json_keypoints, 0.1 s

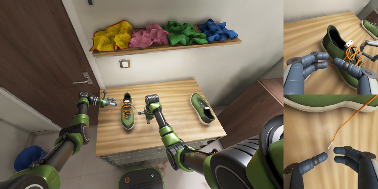R 529 -114 917, 34 9 -94, 94 -7 33, 13, tips 0 -16 129, 12 15 130, -12 15 130. L 647 115 991, 29 -71 -64, -73 -60 34, 10, tips 0 14 129, 12 -13 131, -12 -13 131. Base. Camera 107 -10 1787, 59 -9 -80, -15 -99 0
{"right": {"points": [488.9, -125.4, 1029.9, 513.5, -113.4, 911.9, 544.8, -115.6, 922.8], "thumb": [0.0, -15.7, 129.4], "index": [11.5, 14.7, 130.5], "middle": [-11.5, 14.6, 130.5]}, "left": {"points": [611.8, 200.8, 1067.1, 635.9, 106.1, 995.8, 657.8, 124.2, 985.6], "thumb": [0.0, 14.0, 129.5], "index": [11.5, -13.3, 130.7], "middle": [-11.5, -13.3, 130.6]}, "base": [0.0, 0.0, 0.000]}

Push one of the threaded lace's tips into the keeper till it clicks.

{"right": {"points": [501.2, -113.7, 1034.9, 527.7, -108.3, 916.8, 555.2, -92.6, 928.5], "thumb": [0.0, -16.2, 129.5], "index": [11.5, 14.5, 130.3], "middle": [-11.5, 15.0, 130.4]}, "left": {"points": [612.6, 200.8, 1066.7, 636.6, 106.1, 995.4, 658.6, 124.3, 985.1], "thumb": [0.0, 14.1, 129.4], "index": [11.5, -12.8, 130.6], "middle": [-11.5, -12.8, 130.5]}, "base": [0.1, 0.0, 0.000]}
